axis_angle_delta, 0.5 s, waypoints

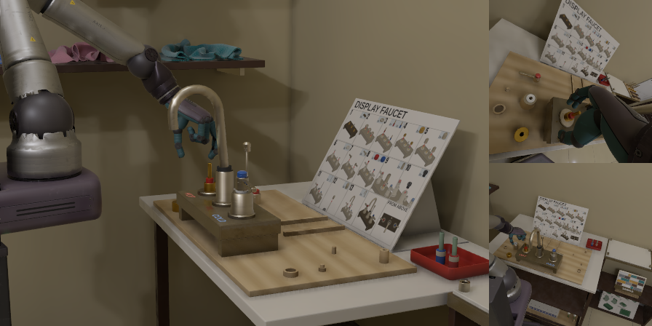R 437 69 165, 0 0 -100, 80 -60 0, 55, tips 15 12 124, 24 82 125, 7 82 125, -10 40 66, -22 39 59. Base. Camera -380 -1370 479, 54 82 -20, 84 -55 0

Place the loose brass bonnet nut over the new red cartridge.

position: -0.9 7.1 -9.4; rotation: -0.52 -0.86 0.01 0.4; gripper: 5.5; thumb: 0.0 -0.1 0.0; index: 0.0 0.0 0.0; middle: 0.0 0.1 0.0; ring: 0.0 0.0 -0.1; little: 0.0 0.0 0.0
base: 0.0 0.0 0.0
